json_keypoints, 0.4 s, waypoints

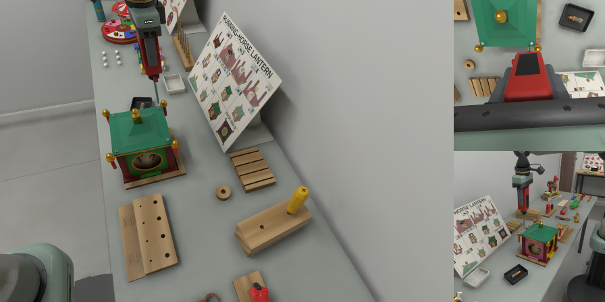R 401 -405 320, 0 0 -100, 100 7 0, 42. Base. Camera -187 -355 684, 55 -27 -79, -35 -93 8
{"arm": {"points": [400.7, -405.3, 440.4, 369.8, -407.1, 320.4, 431.5, -403.0, 320.4]}, "base": [0.0, 0.0, 0.000]}

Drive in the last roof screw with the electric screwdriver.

{"arm": {"points": [318.3, -402.3, 449.3, 292.2, -402.6, 329.3, 344.2, -401.7, 329.3]}, "base": [-0.1, 0.0, 0.000]}
